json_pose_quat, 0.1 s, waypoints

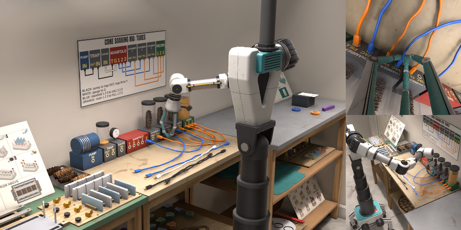R 682 -282 881, 19 1 -98, -7 100 0, 3, tips 0 -10 198, 2 -3 199, 6 7 198. Base. Camera -890 1451 1634, 64 -72 -26, -75 -66 0
{"arm": {"position": [0.682, -0.282, 0.881], "rotation": [0.097, -0.034, 0.995, 0.002], "gripper": 0.003, "thumb": [0.000, -0.010, 0.198], "index": [0.002, -0.003, 0.199], "middle": [0.006, 0.007, 0.198]}, "base": [0.000, 0.000, 0.000]}

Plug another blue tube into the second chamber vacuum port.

{"arm": {"position": [0.689, -0.279, 0.887], "rotation": [0.103, -0.037, 0.994, 0.003], "gripper": 0.054, "thumb": [0.000, 0.020, 0.185], "index": [-0.036, -0.021, 0.175], "middle": [0.035, -0.020, 0.176]}, "base": [0.000, -0.001, 0.000]}
